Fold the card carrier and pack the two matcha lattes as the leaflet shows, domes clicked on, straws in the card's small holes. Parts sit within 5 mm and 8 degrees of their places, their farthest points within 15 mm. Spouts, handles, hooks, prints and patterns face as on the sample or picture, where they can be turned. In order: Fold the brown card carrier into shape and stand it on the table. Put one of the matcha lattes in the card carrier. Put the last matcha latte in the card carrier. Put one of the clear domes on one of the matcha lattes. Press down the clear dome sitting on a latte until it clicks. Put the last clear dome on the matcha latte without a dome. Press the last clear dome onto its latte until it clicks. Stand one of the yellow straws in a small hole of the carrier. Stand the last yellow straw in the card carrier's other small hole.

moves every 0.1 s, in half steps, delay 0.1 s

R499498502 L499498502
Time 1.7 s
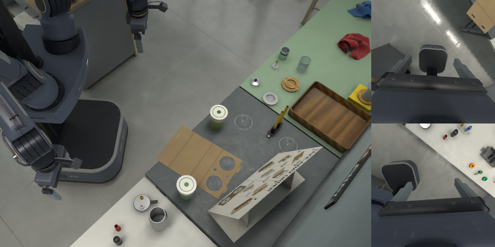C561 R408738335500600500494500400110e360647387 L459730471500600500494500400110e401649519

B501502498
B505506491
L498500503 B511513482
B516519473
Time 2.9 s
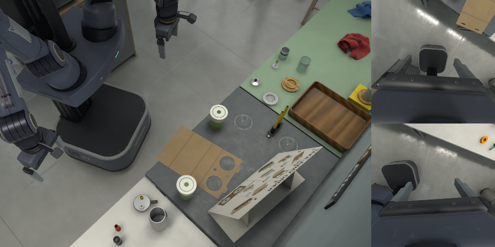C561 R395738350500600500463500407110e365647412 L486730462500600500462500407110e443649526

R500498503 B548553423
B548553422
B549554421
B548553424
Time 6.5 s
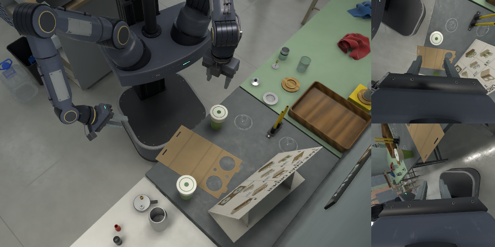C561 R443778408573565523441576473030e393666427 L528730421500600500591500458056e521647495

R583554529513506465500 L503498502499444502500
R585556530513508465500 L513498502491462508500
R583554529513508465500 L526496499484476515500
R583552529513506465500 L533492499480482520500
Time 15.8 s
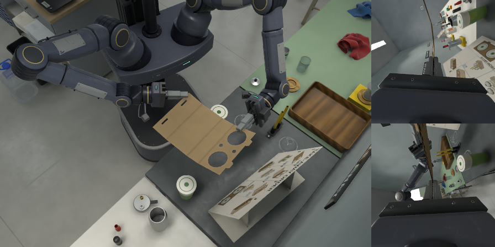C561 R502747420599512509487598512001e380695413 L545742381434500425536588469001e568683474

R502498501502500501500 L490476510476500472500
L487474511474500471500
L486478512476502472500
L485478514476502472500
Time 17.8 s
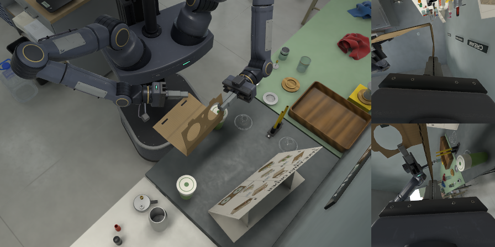C561 R502747420599513509486598513001e381693413 L528730395435500424572469438001e561666485

L493502510474500471500
L494504508475500469500
R500498503502500501500 L495506506475502469500
R500496503504500505500 L495506506474502471500
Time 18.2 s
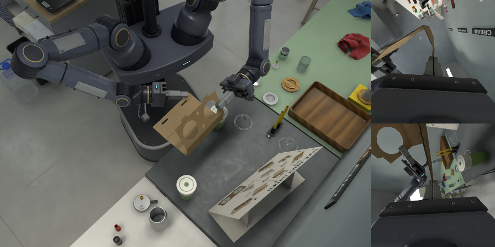C561 R502747420599513509486598513001e381694413 L527731396435500424563444446001e560666485

R502492501508500509500 L494506508474500471500
R502488501512500514500 L494506508474500471500e493500492
R503488500514500518500 L495506506474500471500
R503488500517500520500 L495506506474500471500
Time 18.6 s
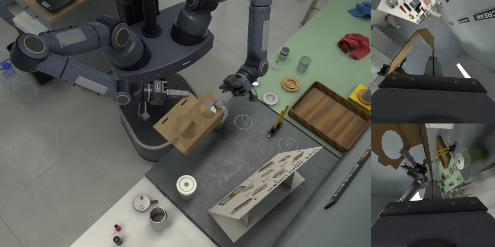C561 R503745419598520510479596519001e383687415 L525732397435500424549424458001e560666484

R504486498522500524500 L495506506474500471500
R505482496523500527500 L495508506477502471500
R508482496524500528500 L496508505477502471500
R508482496526500529500 L498508506474500471500
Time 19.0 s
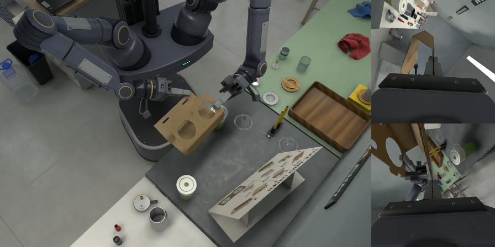C561 R504742418593535514463587532001e392670422 L524734398434500424531409473001e559666483

R509482494528500530500 L499508504474500471500
R509484494526500532500 L498508503474500471500
R510486493525502531500 L498508503475500469500
R510486493526502529500 L498510503476500472500
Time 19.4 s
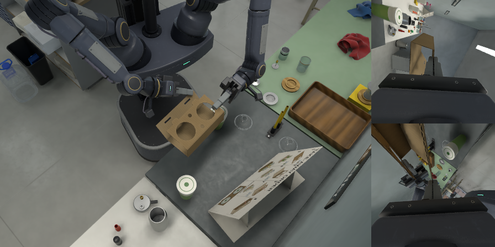C561 R506739417583550523445569547001e404658430 L524736399435500424511401491001e560668481

R512486491528502530500 L499506502486500482500
R512488491526500529500 L500500503495500494500
R513490492526500529500 L500498503
R512492491525502531500
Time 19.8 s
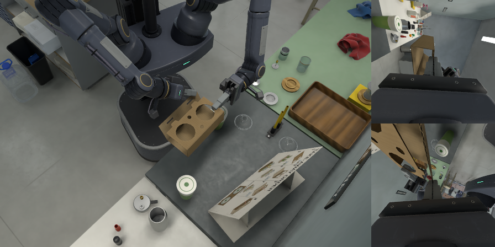C561 R508736414572561533433547558001e411655431 L524737399435500424501400500001e560668480

R509496494518502523500
R505498496511502513500
hold
R499498502
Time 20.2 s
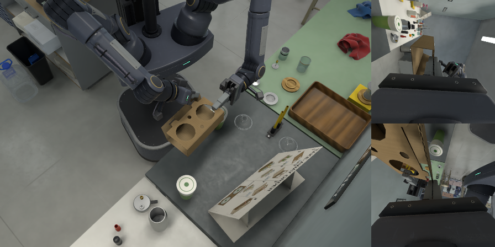C561 R510736413563566540428531563001e417656428 L524738399435500424501400500001e560669480

hold
hold
R503498500505500506500 L502498501
R505496496511500513500 L503498500
R506496495514500515500
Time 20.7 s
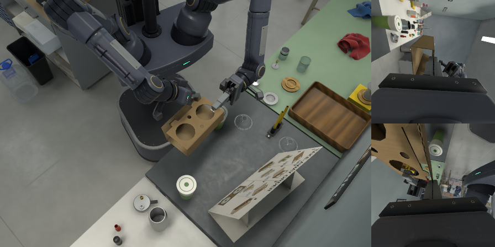C561 R510735413562567541428529563001e418656427 L524737399434500424501400499001e560669480

R506496495514500515500 L502498501
R509498494516500522500
R510498493521500525500
R512498491521502525500
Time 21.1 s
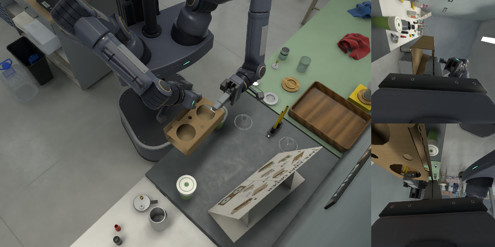C561 R512735411554569548425513565001e424658424 L524737398435500424501400499001e560669480

R512498491518502523500
R506498495512500514500
L499498502
hold
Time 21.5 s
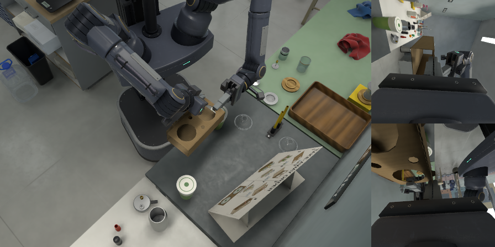C561 R514735409543570557425493565001e432662419 L525738398435500424501400499001e560669480

hold
L498498503498502499521
hold
hold
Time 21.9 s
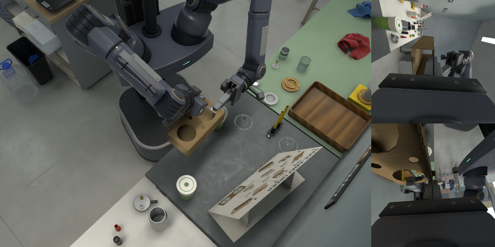C561 R514735409543570557425493565001e432662419 L525738398435500424501400499001e560669480

hold
hold
hold
L502498504
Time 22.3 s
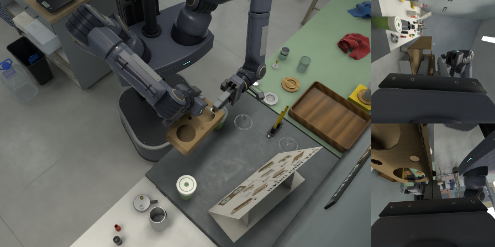C561 R514735409543570557425493565001e432662419 L525737398434500425500400500022e560669480

L509496514
R500502503 L522494528
R498520503498498499500 L536490546e507486528
R495546504497496498500 L546488556
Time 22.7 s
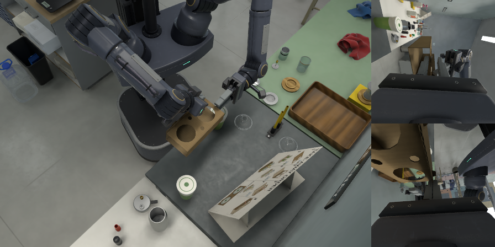C561 R515735409543570557425493565001e432662419 L527737401434500425500400500022e561668482

R492574501496492495500 L542490551
R489594502496490495500 L530494537501500498540
R486606502495490494500 L515504526505504489540
R488606503495490494500 L507516520513508479540
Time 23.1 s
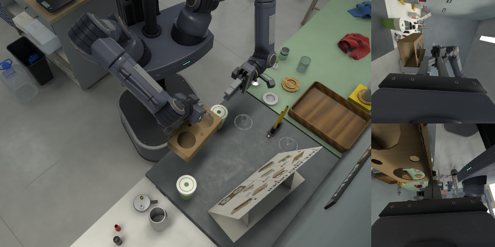C561 R513749409542570558421496562001e433668413 L536735411434501424500400499022e563665489

R489606502495490494500 L505522516516512472540
R492606501495494496500e511566454 L507524518518512469540
R494608501497496498500e513572455 L509526519519512467540
R497600500 L506524519518512469529
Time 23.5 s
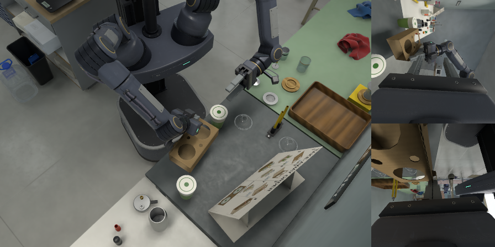C561 R511773409541570559417501556001e436680404 L537740415431521431481402489061e559660492

R499582502 L507524520518512469500
R499560502 L509522519518512469500
R499538502 L508518516515510473500
R499522502500500500517 L503512512510508480500
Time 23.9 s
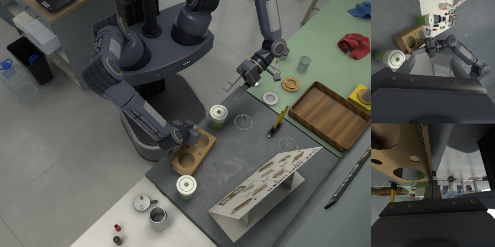C561 R511791410541570559417502555001e439692398 L539745418433546441458412480090e554656494

R500508500 L501506508
L500500503502502497500
R499500502
hold
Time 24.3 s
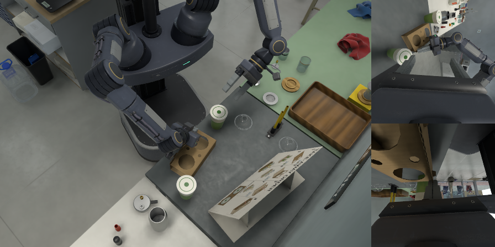C561 R511794409541570559417502555004e440694397 L540747420436554446449417477090e552655495

hold
hold
hold
R500476500 L495514504505504489500
R500454497497498500540 L492530504511508478500
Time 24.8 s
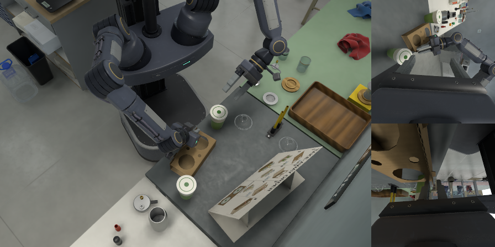C561 R511794410541570559417502555017e440694397 L540747420436555447448418477090e552655495

R496442482490490500540 L488536506515510473500
R493444462484482501540 L488538506517512470500e462496474
R489458447480474500540 L490540507518512469500e455498470
R489478445480472500540 L491540506518512469500
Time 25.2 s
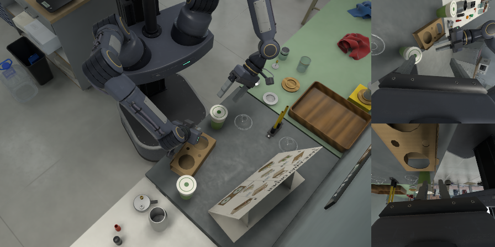C561 R510782404535575556412506547034e440686401 L538755421445573459431433473090e546654491

R490490446479472502540 L492538507517512470500
R490490446477472501535 L491536506517512470500
R490490446477470501500 L492536507518512469500
R487490446477470501500 L492536507518512469500
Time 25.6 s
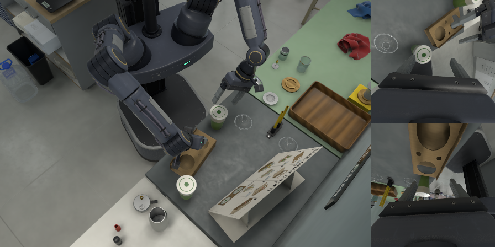C561 R508780392524583550404511526090e443685402 L536764422460588473416453473090e537654485

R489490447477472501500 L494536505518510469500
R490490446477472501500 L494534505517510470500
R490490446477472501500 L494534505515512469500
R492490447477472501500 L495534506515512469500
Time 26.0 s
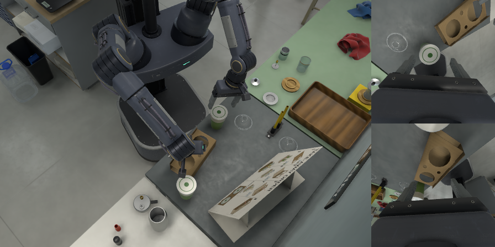C561 R505778379513591540401513503090e447686402 L535772423480597488406477476090e524656478

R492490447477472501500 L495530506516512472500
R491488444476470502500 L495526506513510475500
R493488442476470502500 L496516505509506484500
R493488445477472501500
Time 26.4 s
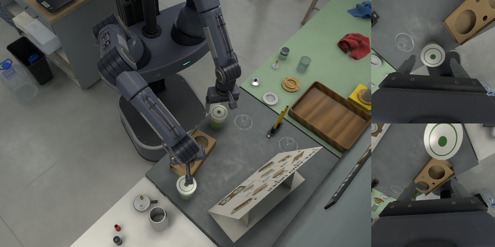C561 R504776367505596526403511479090e450686403 L534778423499600499402499482090e509661471

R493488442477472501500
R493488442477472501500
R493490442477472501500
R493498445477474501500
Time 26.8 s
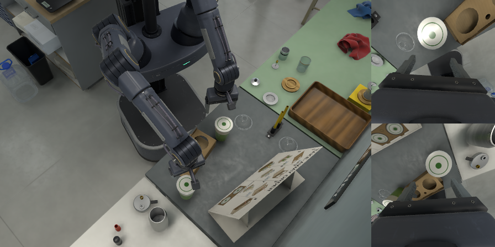C561 R502774355501599511409506458090e452687403 L534778424500600500402500483090e507662470

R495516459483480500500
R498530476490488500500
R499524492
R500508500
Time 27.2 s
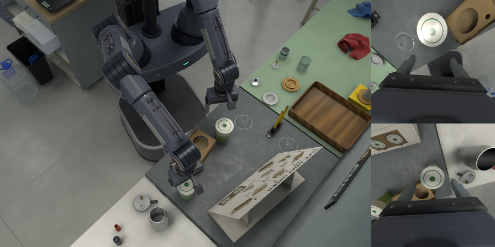C561 R501778347500600501416501446090e453690402 L534778424500600500402500482090e507662470

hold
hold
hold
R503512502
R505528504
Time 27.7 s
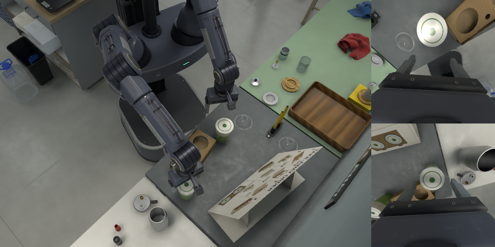C561 R501778347501600500415501447090e453690402 L534778424500600500402500482090e507662470

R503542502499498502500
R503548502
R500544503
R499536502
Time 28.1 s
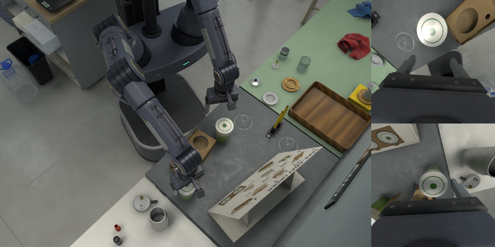C561 R502788347500600500416500446090e455695400 L534778424500600500402500482090e507662470

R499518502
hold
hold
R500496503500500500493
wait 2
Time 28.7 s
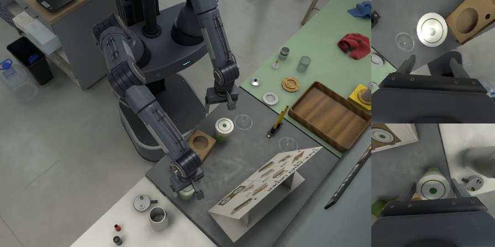C561 R502791347500600500416500446090e456697400 L534778424500600500402500482090e507662470

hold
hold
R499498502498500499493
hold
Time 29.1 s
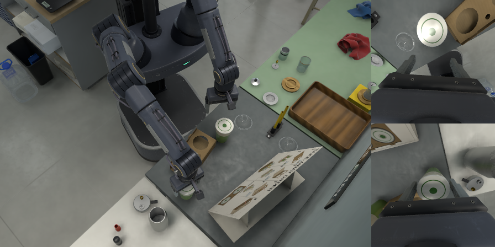C561 R502791347500600500416500446078e456697400 L534778424500600500402500482090e507662470

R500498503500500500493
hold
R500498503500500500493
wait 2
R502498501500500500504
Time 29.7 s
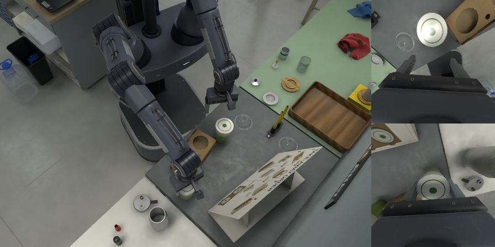C561 R502791347500600500416500446072e455697400 L534778424500600500402500482090e507662470

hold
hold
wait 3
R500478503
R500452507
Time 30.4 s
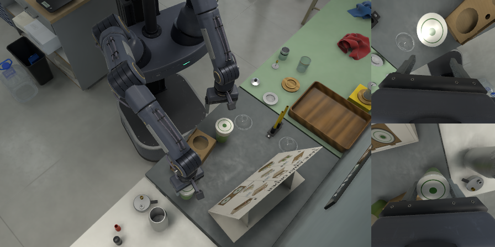C561 R502791347500600500416500446072e455697400 L534778424500600500402500482090e507662470

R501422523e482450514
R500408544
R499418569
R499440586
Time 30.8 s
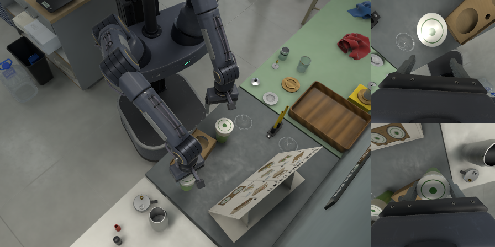C561 R502776353500600499416500446072e452687403 L534778424500600500402500482090e507662470

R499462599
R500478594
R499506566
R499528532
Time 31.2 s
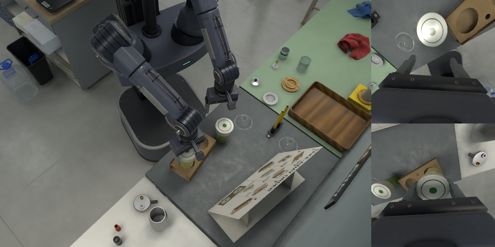C561 R502770372500600499416500446072e447672412 L534778424500600500402500482090e507662470

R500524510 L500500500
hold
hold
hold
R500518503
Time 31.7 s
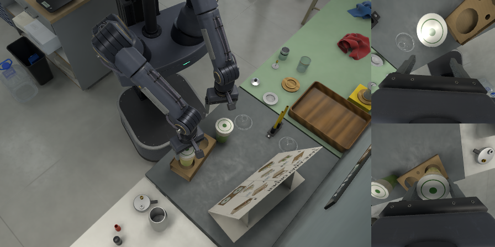C561 R502774374500600500416500446072e448672412 L534778423500600500402500482090e507662470

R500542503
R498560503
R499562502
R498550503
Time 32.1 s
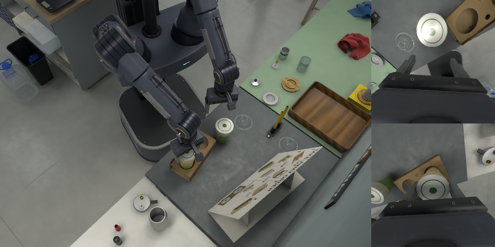C561 R502782374500600500416500446072e450676410 L534778423500600500402500482090e507662470

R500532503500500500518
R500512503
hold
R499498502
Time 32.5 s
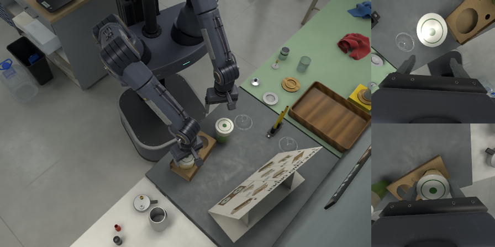C561 R502791375500600500416500446074e453680407 L534778423500600500402500482090e507662470

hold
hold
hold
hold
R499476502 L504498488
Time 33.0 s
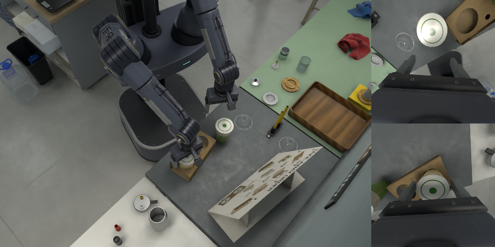C561 R502791375500600500416500446090e453680407 L534778423500600500402500482090e507662470

R496450502 L510498470e497520480
R486422502500502500500 L515500449
R472412504500504500500 L519500437
R462428504500506500500 L519498444
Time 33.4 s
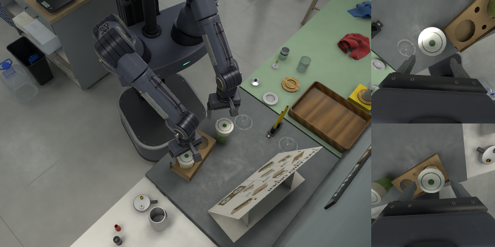C561 R500779375500600500415500447090e449675410 L536779415500600500402500482090e507666467

R456460505 L514498461
R470484503500504500500 L507498480
L502500494
hold
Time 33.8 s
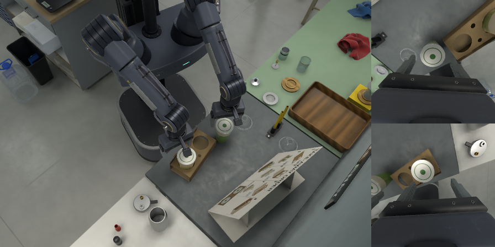C561 R493772375500600500414500450090e442668415 L539778408500600500402500482090e509671462

hold
R480488503 L500512503
R458478504500502500500e465486507 L502526504500500497500
R428474504500508500500 L501540506
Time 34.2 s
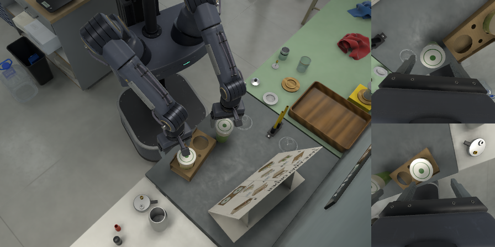C561 R490770375500600500414500450090e441667415 L539780408500600500402500482090e510671461

R411478507500510500500 L500548503
R418482507500510500500 L500544503
R438486507500508503500 L502534501
R469492505 L499516502
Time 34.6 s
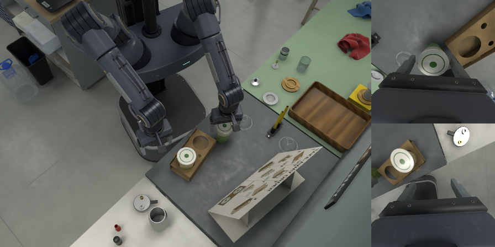C561 R473766376500600500410500456090e429661420 L539790408501600500402501482090e510676457

R490496503 L500506503
R499498502500500500500
L502498501500500500493
hold
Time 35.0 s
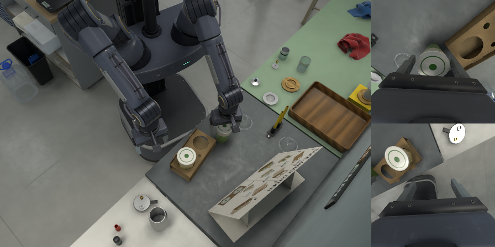C561 R471766376500600500410500456090e427660421 L539791408501600500402501482090e511677456

hold
L500498503
hold
L500498503499500502493
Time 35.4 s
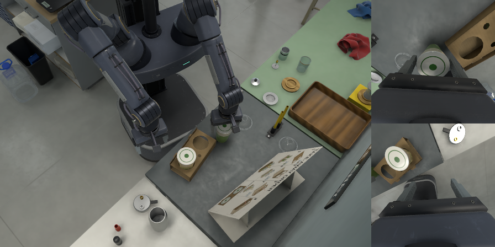C561 R471766376500600500410500456090e427660421 L539791408501600500402501482083e511677456

hold
L500498503500500500493
hold
L500498503500500500493
